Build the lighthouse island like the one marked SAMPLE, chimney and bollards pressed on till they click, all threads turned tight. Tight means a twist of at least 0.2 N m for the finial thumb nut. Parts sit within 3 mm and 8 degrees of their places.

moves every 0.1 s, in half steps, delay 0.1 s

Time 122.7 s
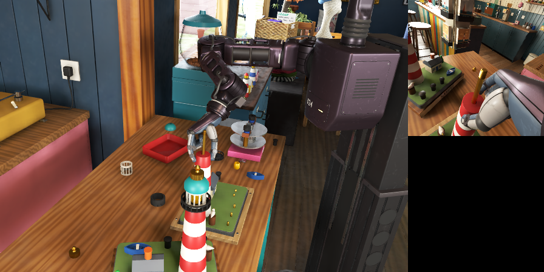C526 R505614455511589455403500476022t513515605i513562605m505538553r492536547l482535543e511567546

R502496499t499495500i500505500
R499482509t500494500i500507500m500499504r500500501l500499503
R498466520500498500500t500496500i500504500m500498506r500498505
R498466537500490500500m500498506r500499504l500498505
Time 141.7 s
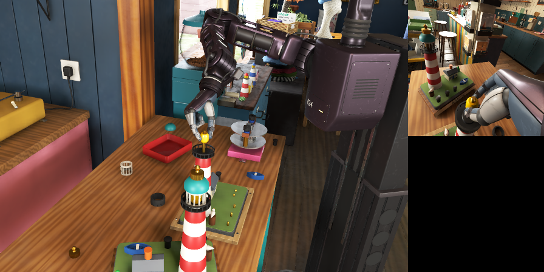C526 R506600455524587456412500452006t514527604i513554605m505538553r491536547l482535543e514548552

R501532497
R504514499
hold
hold
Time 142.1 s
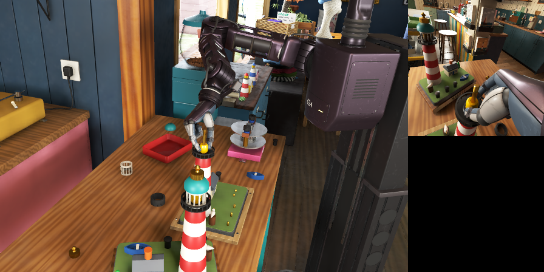C526 R506606455524587456412500452006t514527604i513554605m505538553r491536547l482535543e513554552

hold
Rt500507498i501493498
Rt500501500i500499500
Rt500498500i500502500
R500498500t500496500i500504500
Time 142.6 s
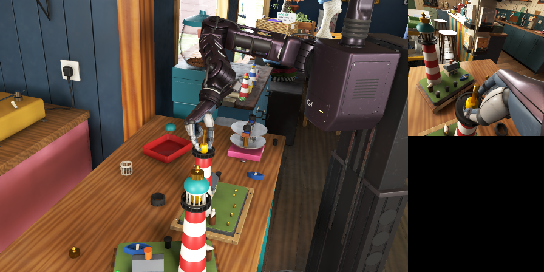C526 R506606455524587456412500452008t514526605i513555605m505538553r491536547l482535543e513554552

R498484505t500496500i500504500
R493472515t500496500
R482474527i500501500m500499504r500500503l500499501e514474529
R470490540501504502500t500494500i500504500m500500505r500498505l500498504e516484533
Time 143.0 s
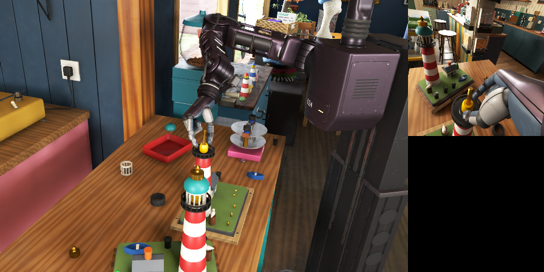C526 R504603457524587456412500452014t514521605i513559605m505538553r491536547l482535543e514552553

R454516552503508503500t499487500i499511500m500500505r501497504l500499503
R443540560505512502500m500500505r500499504l500500504
R436556567505514502500i500507500m500499504r500500504l501499503
R436560567505516502500m500499504l501499503
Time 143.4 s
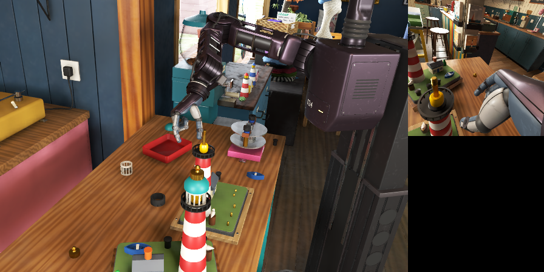C526 R494607468520588456409499458030t513510605i512569606m505537559r492534553l481534547e517552561

R438560566505518502500l501499502
R438558564505518502500e510524524
R438556564507520502500l500500501
R434554565508522504500
